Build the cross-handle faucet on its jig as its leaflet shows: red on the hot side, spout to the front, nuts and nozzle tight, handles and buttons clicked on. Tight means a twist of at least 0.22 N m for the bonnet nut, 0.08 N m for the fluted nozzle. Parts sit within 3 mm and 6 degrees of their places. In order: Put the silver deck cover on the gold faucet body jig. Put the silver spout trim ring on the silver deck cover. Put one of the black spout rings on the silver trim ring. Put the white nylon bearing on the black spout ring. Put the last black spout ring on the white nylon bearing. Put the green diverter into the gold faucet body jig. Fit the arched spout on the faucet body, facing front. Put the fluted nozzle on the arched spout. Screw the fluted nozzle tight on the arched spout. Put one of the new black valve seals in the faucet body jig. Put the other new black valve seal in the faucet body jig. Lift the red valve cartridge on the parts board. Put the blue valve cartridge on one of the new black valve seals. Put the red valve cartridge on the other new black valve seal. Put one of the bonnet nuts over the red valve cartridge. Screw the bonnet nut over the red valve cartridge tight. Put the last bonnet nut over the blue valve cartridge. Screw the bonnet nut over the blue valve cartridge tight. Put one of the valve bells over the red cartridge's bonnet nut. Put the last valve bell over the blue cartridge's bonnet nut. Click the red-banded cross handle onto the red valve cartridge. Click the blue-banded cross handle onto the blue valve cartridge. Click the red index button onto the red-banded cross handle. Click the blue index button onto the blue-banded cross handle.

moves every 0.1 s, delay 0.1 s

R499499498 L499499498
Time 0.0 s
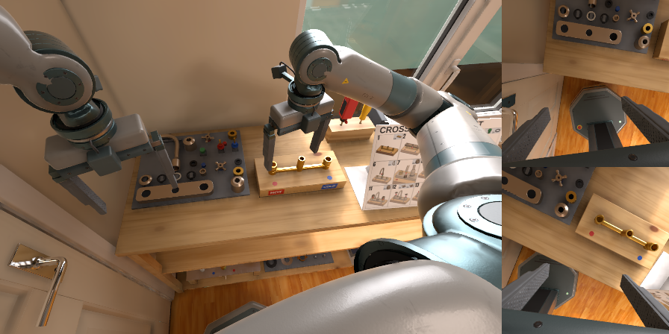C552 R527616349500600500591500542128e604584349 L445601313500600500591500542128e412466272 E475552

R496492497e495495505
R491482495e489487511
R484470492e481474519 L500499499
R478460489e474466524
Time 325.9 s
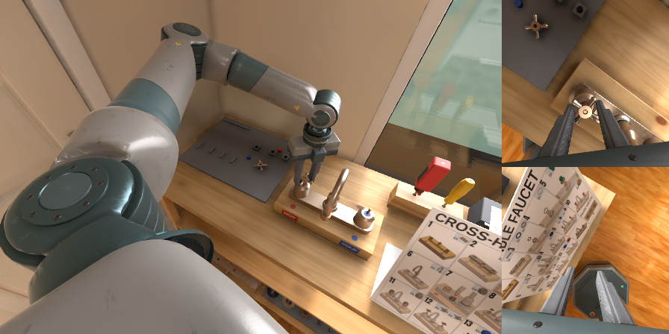C548 R622601250500600500478500402040e647535168 L542645366500600500598500520038e463553386 E547548

hold
hold
hold
hold
L499501500
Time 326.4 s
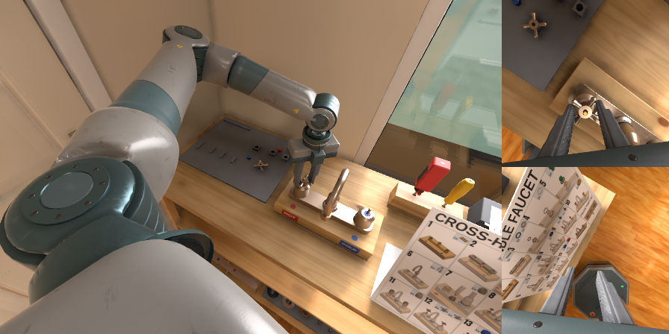C548 R622601250500600500478501402040e647535169 L543646366500600500598500520038e464554387 E547548

L499498500
L499497500
hold
hold
hold
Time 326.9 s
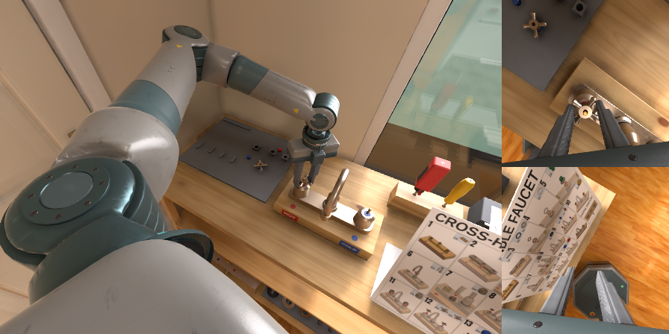C548 R622601250500600500478500402040e647535168 L542646366500600500598500520038e463553386 E547548

L499497500500500500514
hold
hold
L499499499
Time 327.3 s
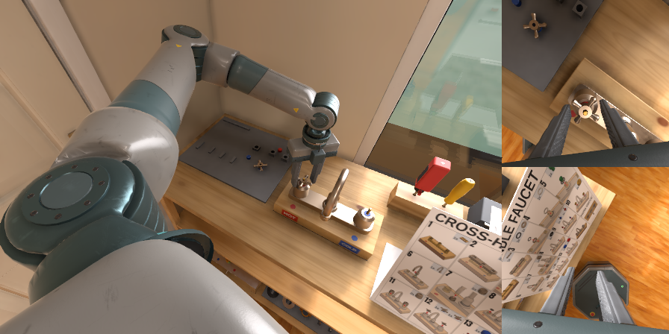C548 R622601250500600500478500402040e647535168 L542645366500600500598500520052e463553386 E547548

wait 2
L500486499
L498474501e497486501
L492468509500495500500e487482500
L482474519500490500500
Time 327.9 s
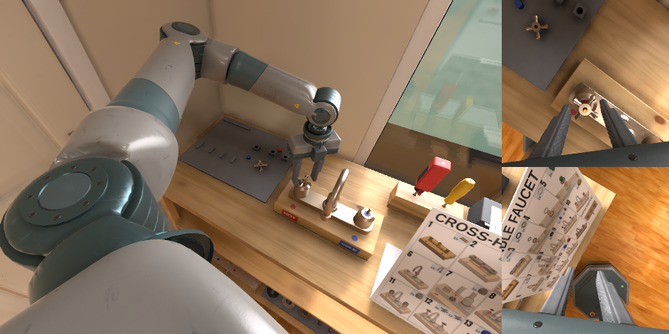C548 R622601250500600500478500402040e647535168 L542643366500600500598500520052e463552386 E547548

L472486532500483500500
L465499541500478500500
L461513547500475500500
L459526549500474500500
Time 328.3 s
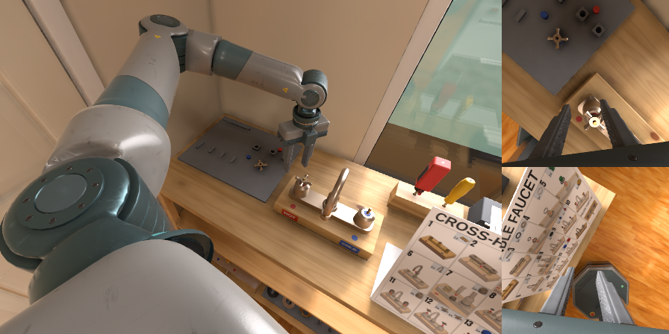C548 R622601250500600500478500402040e647535168 L536636374500600500594500534052e454548386 E547548

L459534549500474500500e469513495
L458538549500475500500
L459539549501475500500
L460538547501475500500
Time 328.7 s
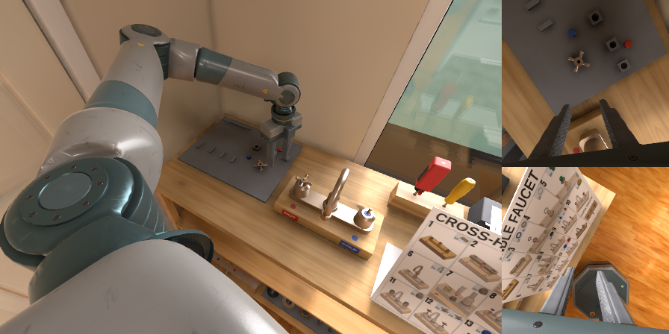C548 R622601250500600500478500402040e647535168 L522647392500600499579501561052e443552384 E547548

L465533541501478500500
L472526533501482500500
L482516521
hold
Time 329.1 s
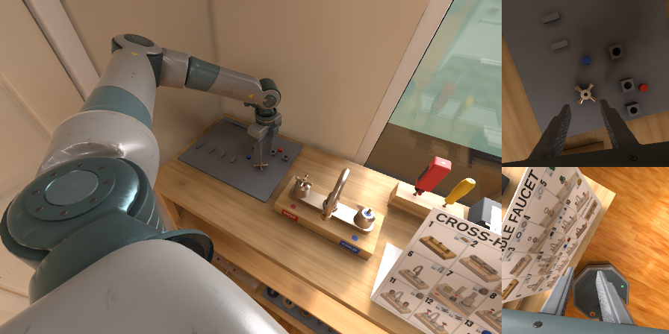C548 R622601250500600500478500402040e647535168 L512658405500600499563501578052e437557383 E547548

L496502503501498500500
hold
hold
hold
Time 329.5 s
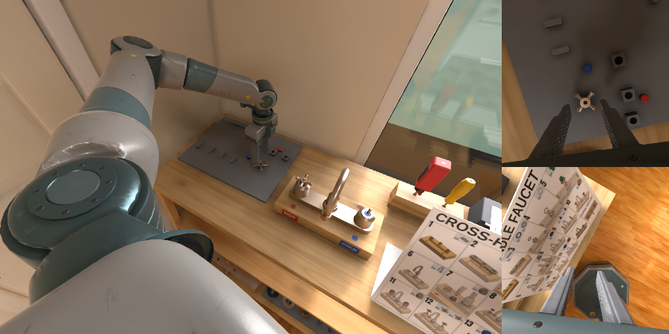C548 R622601250500600500478500402040e647535168 L510659407500600500560500580052e436557383 E547548

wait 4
L501511498
L501523498500499500500
L501532498e513512502
L500532499e513511502
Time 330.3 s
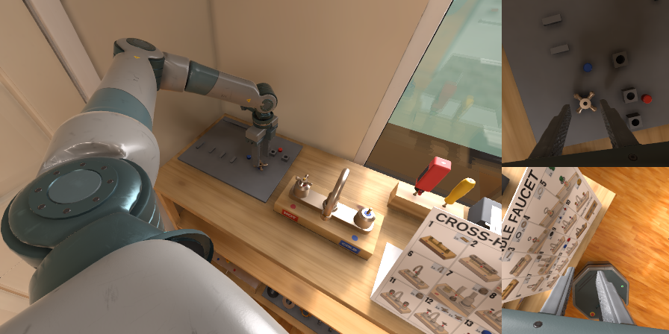C548 R622601250500600500478500402040e647535168 L511663406500600500560500580052e437559383 E547548

L500524499
L500515499
L499507499
hold
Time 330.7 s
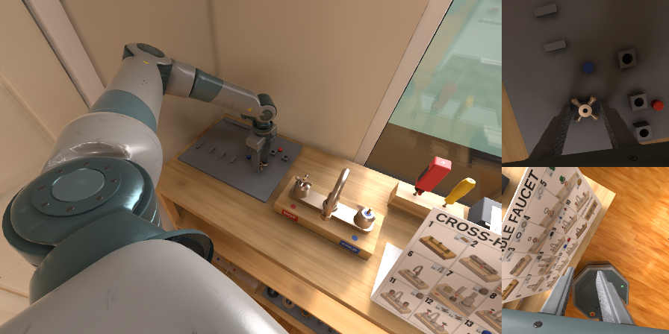C548 R622601250500600500478500402040e647535168 L511671406500600500559500580052e440561383 E547548

hold
L500499499500500500490
hold
L500499499
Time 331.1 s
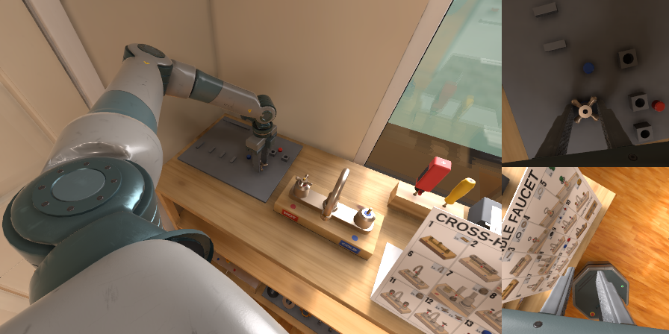C548 R622601250500600500478500402040e647535168 L511671406500600500560500580042e440562383 E547548

hold
L500499499500500499485
hold
L499496499
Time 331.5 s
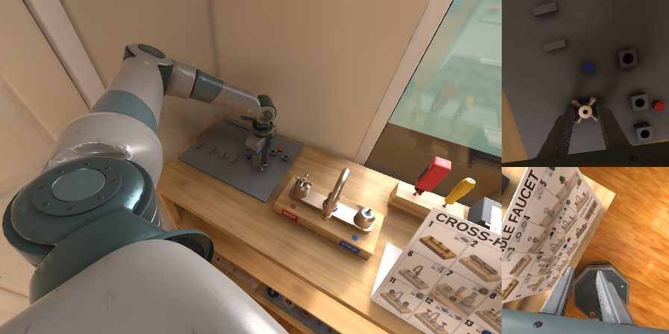C548 R622601250500600500478500402040e647535168 L511671406500600500559500580039e440562383 E547548

L499482499500500500500
L499468499
L500468499
L499478499
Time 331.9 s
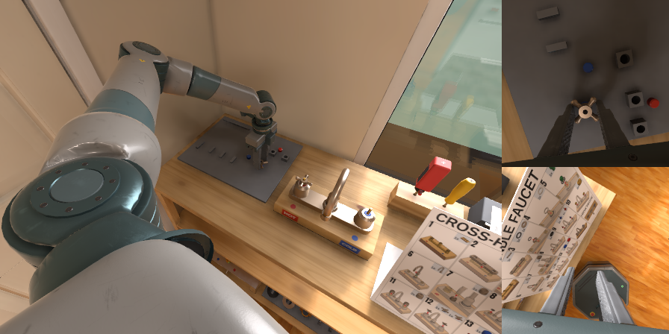C548 R622601250500600500478500402040e647535168 L511666406501600500559500580038e438560383 E547548

hold
hold
hold
L500499499
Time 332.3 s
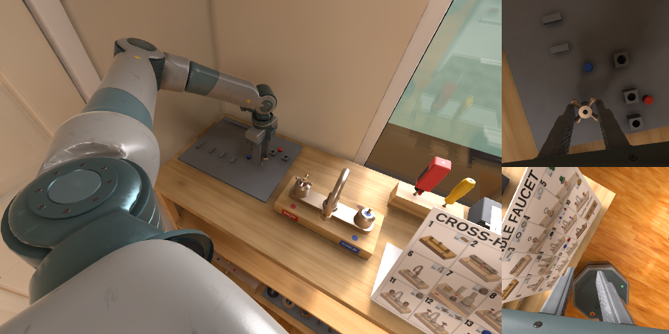C548 R622601250500600500478500402040e647535168 L511662406500600500560500580038e437559383 E547548

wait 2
L507494494500501500500
L517487488500504500500
L531478479500507500500
L541472472500509500500e530491507
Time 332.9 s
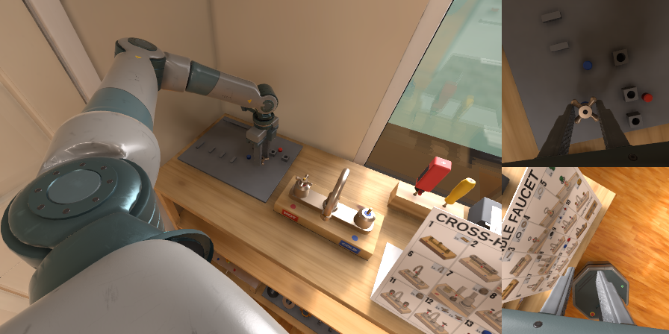C548 R622601250500600500478500402040e647535168 L512662405500600500560500580038e438558383 E547548

L548467467500511500500e537487508
L551465466500512500500e539488507
Re500499501 L552464465500512500500e542487506
L552464465500512500500
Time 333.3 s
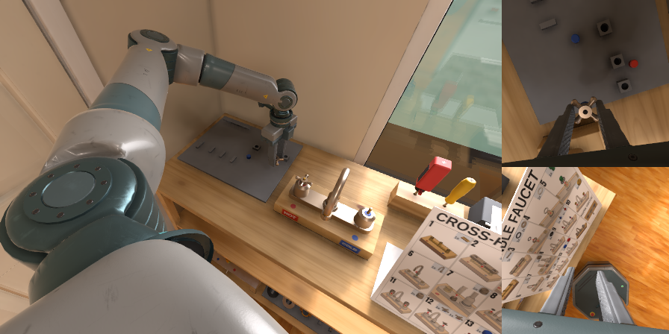C548 R622600250500600500478500402040e647535168 L526652396500600500569500573038e447554385 E547548

L552466465500512500500
L552466464500512500500
L554469463500512500500
L555475462500513500500
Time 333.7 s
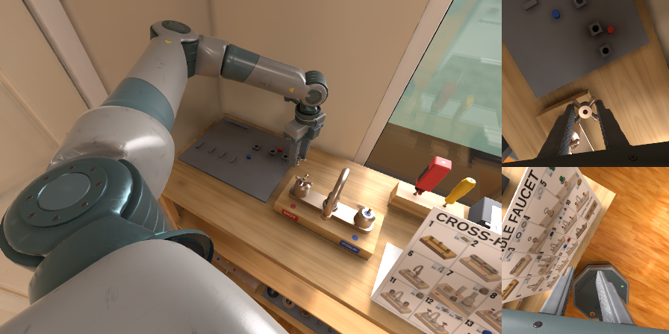C548 R622600250500600500478500402040e647534168 L542642386500600500577500563038e460551386 E547548

L557482462500513500500e562491495
L558488461500514500500
L559493461500514499500
L559495460500514499500
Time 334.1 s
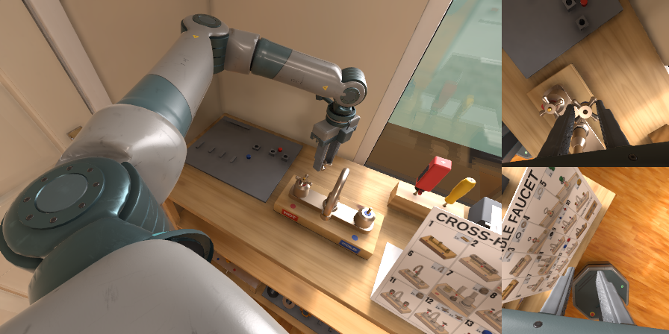C548 R622600250500600500478500402040e647534168 L560635374499600500586501552038e478548385 E547548

L556497457500514499500
L551498452500514499500
L540498445500514499500
L527498438500514499500
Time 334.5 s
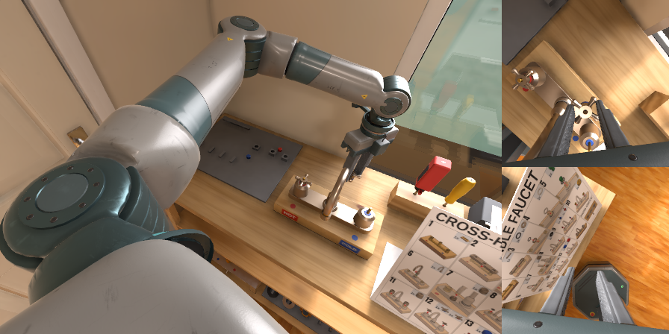C548 R622600250500600500478500402040e647534168 L577634361500600500592500538038e497548381 E547548

L514501440500513500500e533500486
L506506449500510500500e527502488
Re501504503 L501508465500507500500
L500506481
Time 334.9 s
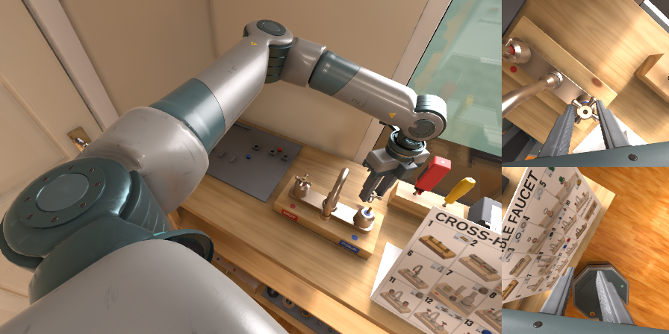C548 R622600250500600500478501402040e647534168 L584635343500600500597500525038e508548376 E547548

hold
hold
hold
hold
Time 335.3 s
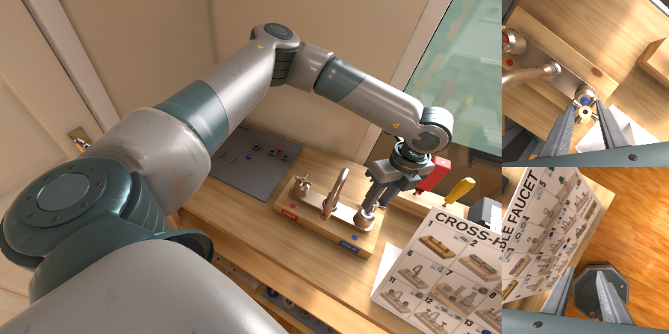C548 R622601250500600500478500402040e647535168 L585637338500600500598500522038e510549375 E547548

hold
hold
L498499501
L497499501
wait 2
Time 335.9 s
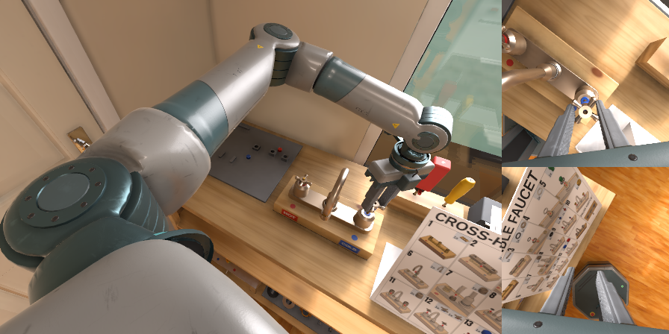C548 R622601250500600500478500402040e647535168 L585637338500600500598500522038e510549375 E547548

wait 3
L499500500500501500500
L499502500500502500500
L499507500
L499511500
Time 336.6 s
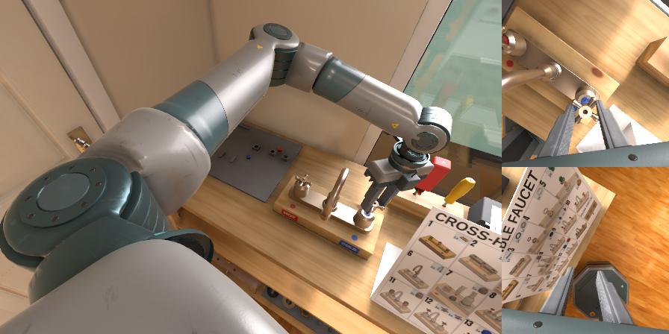C548 R622601250500600500478500402040e647535168 L584637338500600500598500521038e510549375 E547548

L499510500
hold
hold
hold
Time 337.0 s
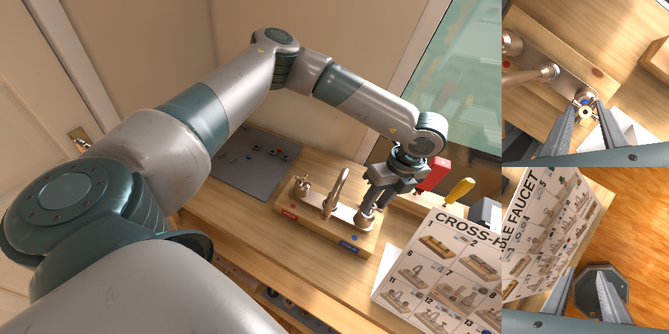C548 R622601250500600500478500402040e647535168 L585640338500600500598500520038e511551375 E547548

hold
L499508500
L499516500
L499519500
L499516500
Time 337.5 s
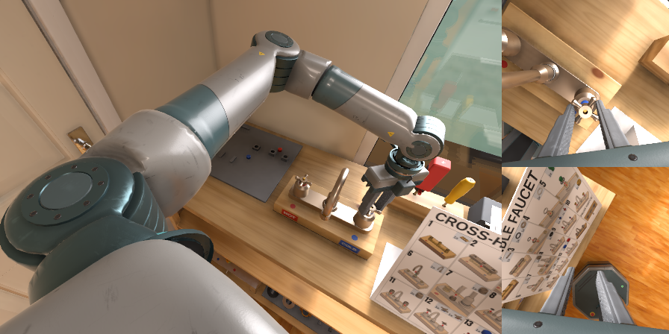C548 R622600250500600500478501402040e647535168 L585643338500600500598500520038e511553375 E547548

hold
hold
hold
hold
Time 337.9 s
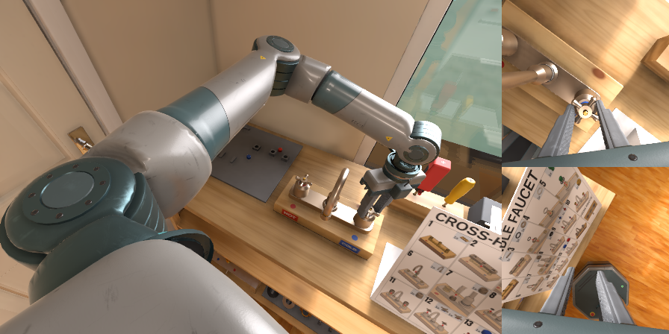C548 R622600250500600501478501402040e647535169 L585645339500600500598500520038e512555375 E547548

hold
L499501500
L499498500
L499497500
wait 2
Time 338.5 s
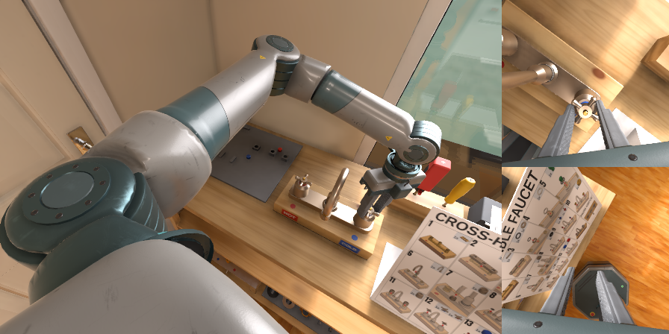C548 R622601250500600500478500402040e647535168 L585645338500600500598500520038e511555375 E547548

hold
L499497499500500499515
L499497499500500499514
hold
L499499500500500500500
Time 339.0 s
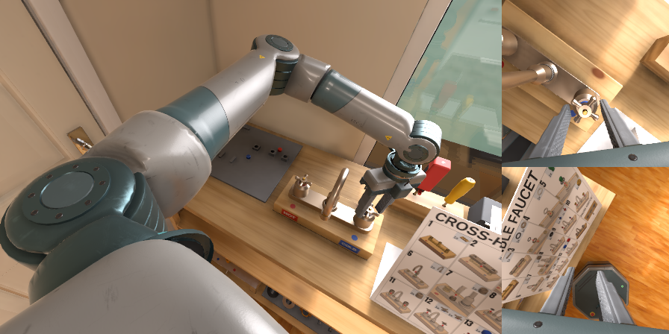C548 R622600250500600500478501402040e647535168 L585645338500600500598500520052e511554375 E547548

hold
hold
hold
L498486500
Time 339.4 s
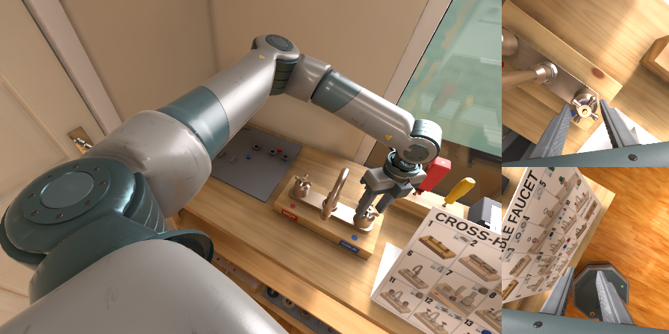C548 R622601250500600500478501402040e647535168 L585645338500600500598500520052e511554375 E547548

L498474502
L498468513500502500500
L496473526500504500500
L494482544500507500500
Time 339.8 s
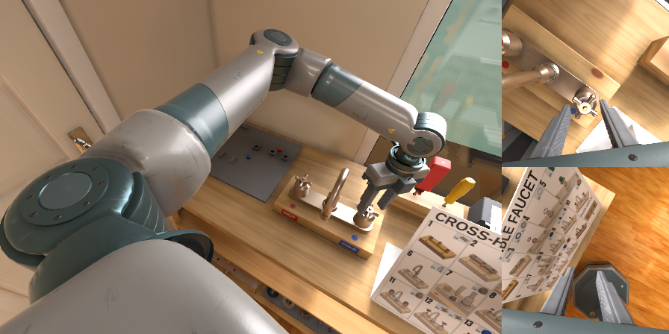C548 R622601250500600500478500402040e647535168 L585639339500600500598500520052e510551375 E547548

L488491556500510500500e474493511
L476496561500511500500
L463498558500512500500
L451498550500512500500
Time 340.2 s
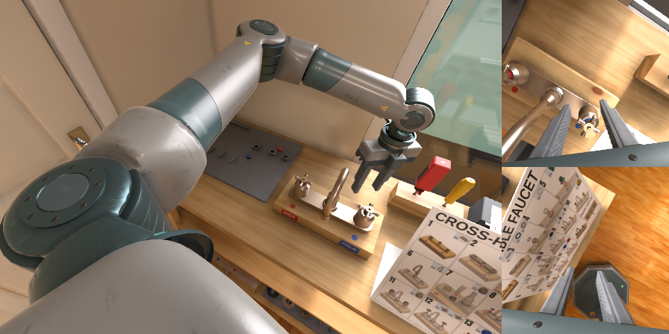C548 R622601250500600500478500402040e647535168 L582635354500600500599500510052e502548379 E547548

L444498545500512500475
L445499546500512500500
L450502551500511500500
L457509555500511500500e459505507
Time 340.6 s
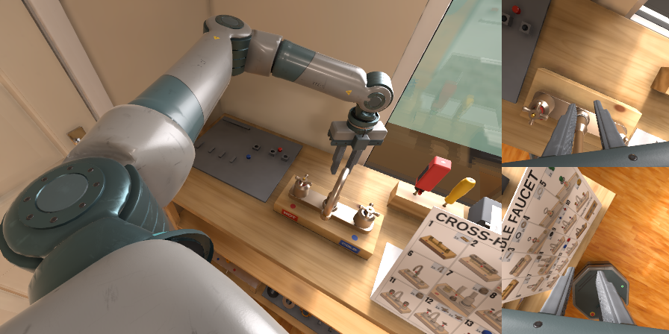C548 R622600250500600501478501402040e647535168 L567635370500600500600500497027e485548384 E547548

L462517558501511501500e467507504
L465523558501511501500e474509503
L466526558501510500500
L467526558500510500500
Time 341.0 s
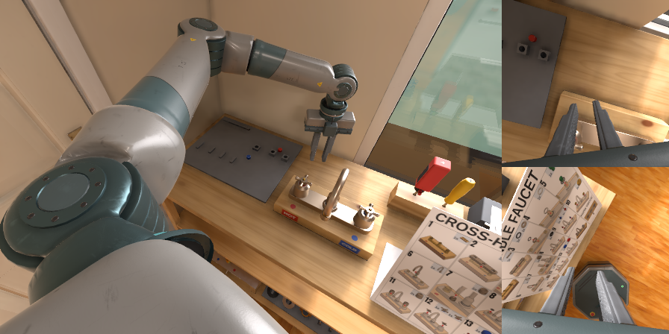C548 R622601250500600500478500402040e647535168 L555639387500600499599500485027e472550386 E547548

L467525558500510500500
L467526559501511500500
L466527559501510500500
L467526558501510500500
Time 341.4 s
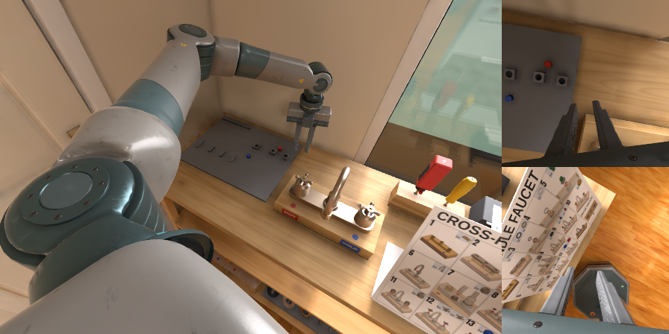C548 R622599250500600501478501402040e647535168 L545646406500600499597500474027e466554386 E547548

L468525556501510500500e500515498
L473522548501509500500e505514498
L478517538501507500500e507511498
L487511523
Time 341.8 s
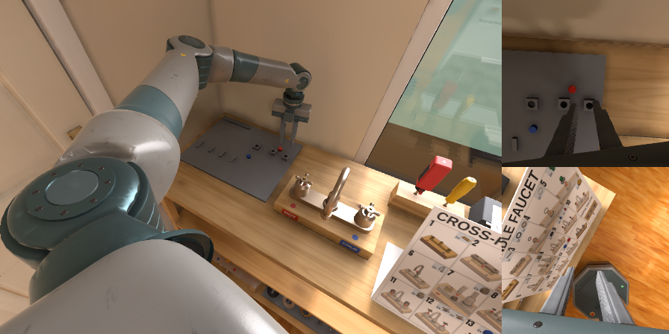C548 R622600250500600500478500402040e647535168 L535655424500600499593500464027e464559386 E547548

hold
L497501504501501500500
hold
hold
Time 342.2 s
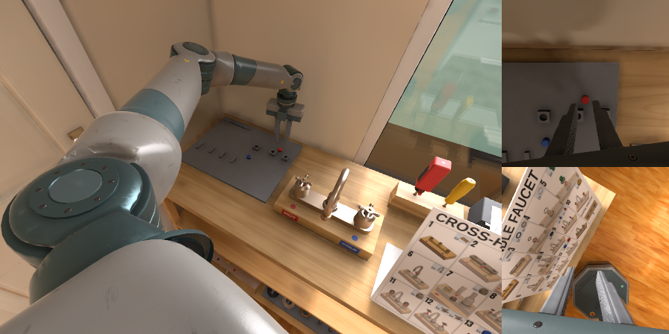C548 R622601250500600500478500402040e647535168 L532659430500600499592500461027e465562385 E547548

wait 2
L500498499
L501498498
hold
L501498498
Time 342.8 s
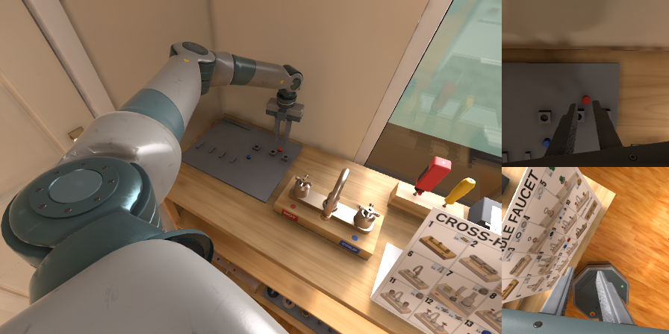C548 R622601250500600500478500402040e647535168 L532659430500600499592500460027e465562385 E547548

hold
hold
hold
L500511499501500500500
L500524499
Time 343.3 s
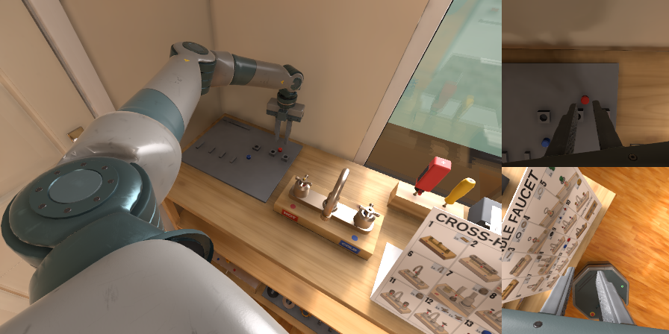C548 R622601250500600500478500402040e647535168 L532659430500600499592500460027e465561385 E547548

L499533498
L499533499
L499525499
L500516499
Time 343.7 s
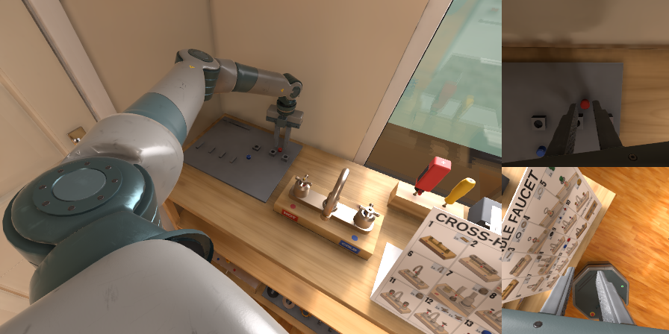C548 R622601250500600500478500402040e647535168 L532666430500600500592500461027e467566385 E547548

L500507499501500499500
hold
L499500499
L499500499500500500493
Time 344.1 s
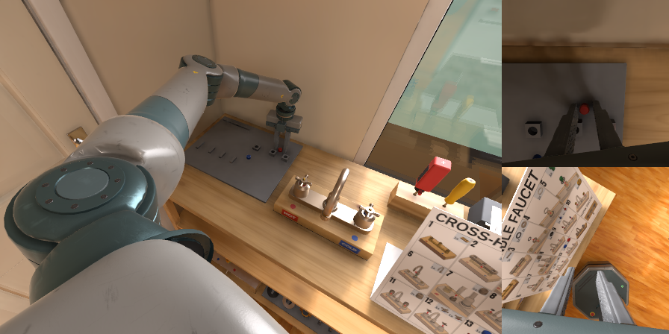C548 R622601250500600500478500402040e647535168 L533671430500600500592500460027e468568384 E547548

hold
hold
hold
L499498499
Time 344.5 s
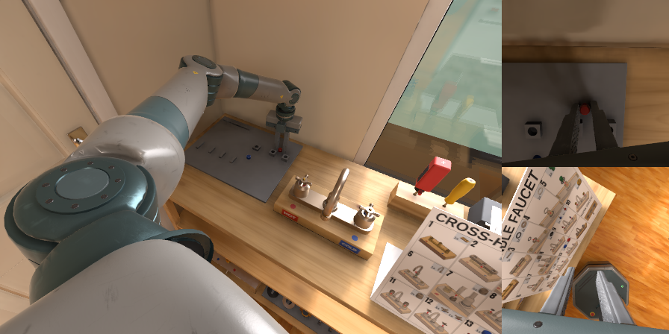C548 R622601250500600500478500402040e647535168 L532672430500600500592500460020e468569384 E547548

L499498499500500500488
hold
hold
hold
L500490499
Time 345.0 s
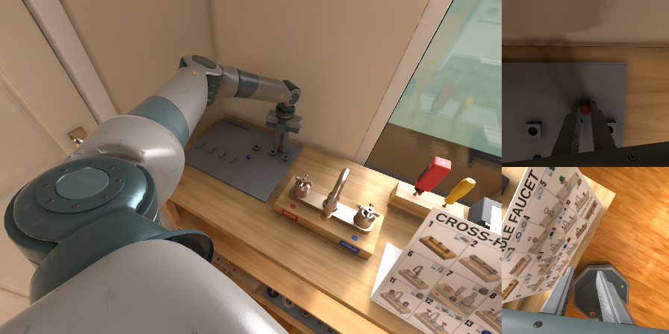C548 R622601250500600500478500402040e647535168 L532671430500600500592500460017e468569384 E547548

L499474499
L499466499
L499472498
hold
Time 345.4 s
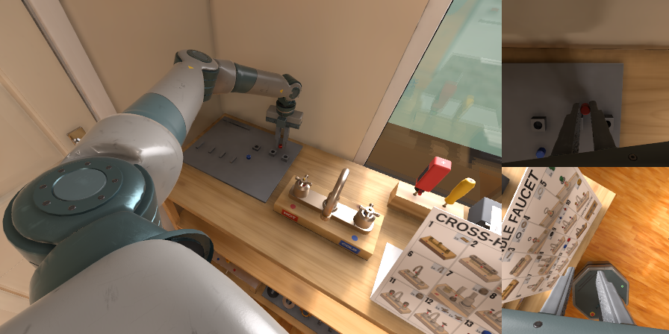C548 R622601250500600500478500402040e647535168 L532666430500600501592500460017e466566385 E547548

hold
hold
hold
hold
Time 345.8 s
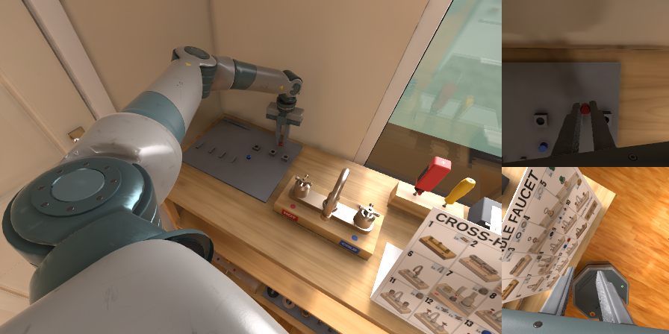C548 R622601250500600500478500402040e647535168 L532663429500600500592500460017e466564385 E547548

hold
hold
L499499499
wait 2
L501493486
L504485471
L507476454
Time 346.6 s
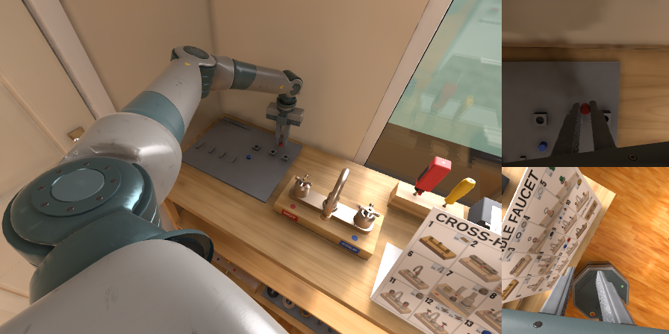C548 R622601250500600500478500402040e647535168 L532662428500600500592500461017e465564385 E547548

L509471442e485480502
L509468437
L510467434
L510467433
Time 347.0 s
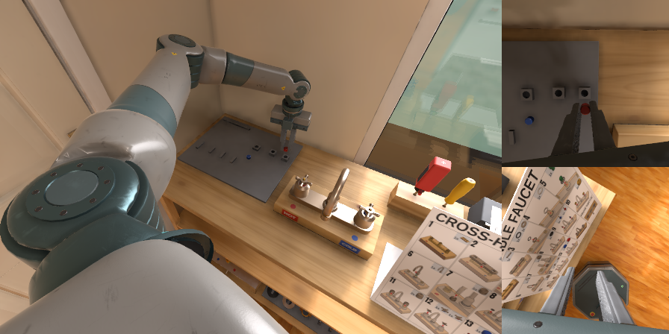C548 R622601250500600500478500402040e647535168 L535654411500600501592500460017e459558386 E547548

L511467433
L511467433
L510467433
Re500500502 L510468432e511485501
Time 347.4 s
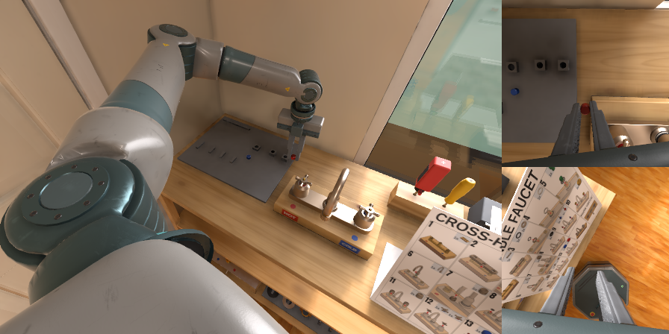C548 R622601250500600500478500402040e647535168 L539644391500600501592500460017e456553386 E547548

L510472434e515487501
L509484442e517492501
L507496454e519498500
L505503470
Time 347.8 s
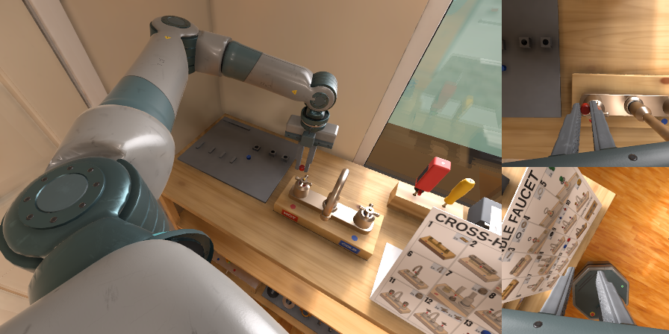C548 R622601250500600500478500402040e647535168 L542637372500600501592500460017e459549386 E547548

hold
hold
L499500498
hold
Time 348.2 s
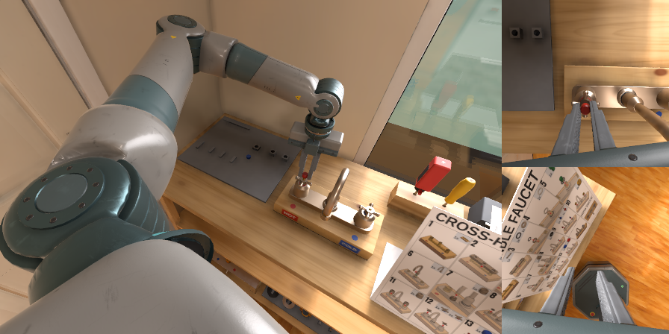C548 R622600250500600500478500402040e647535168 L542637366500600500592500460017e462549386 E547548

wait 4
L500500500
hold
hold
hold
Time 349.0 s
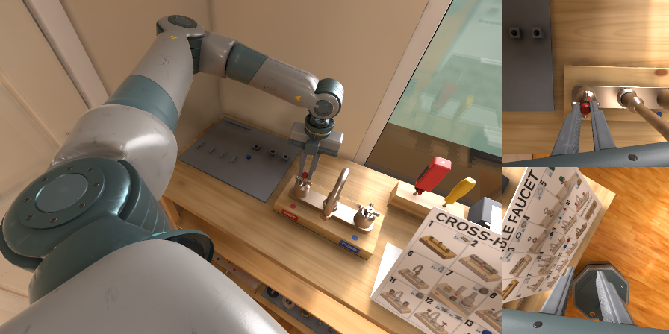C548 R622600250500600500478500402040e647535168 L543637366500600500592500460017e462549386 E547548

L499499499
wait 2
L498499499
L498500498
L498504498
L499509498
L499511499
